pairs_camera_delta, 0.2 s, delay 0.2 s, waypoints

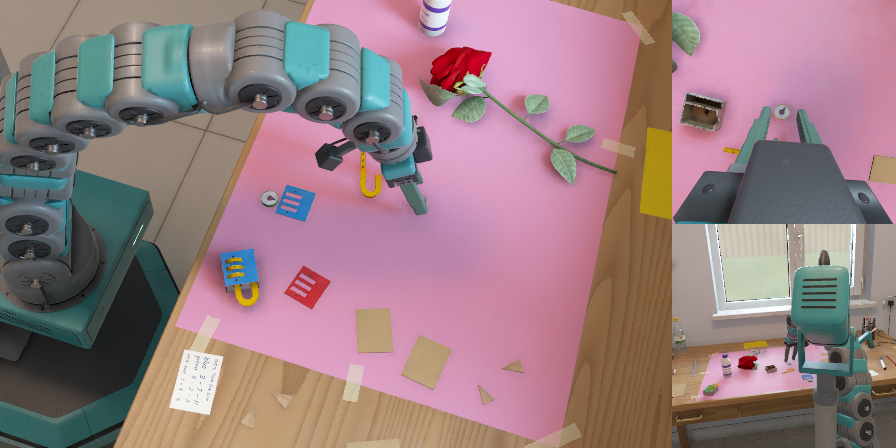R 110 -43 1248, 30 42 86, 10 88 -46, 35. Camera 1105, 5 -47 -88

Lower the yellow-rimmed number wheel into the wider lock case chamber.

position x=+3 y=+7 z=+20 rotation rx=-0.4 ry=-0.6 rz=-0.4
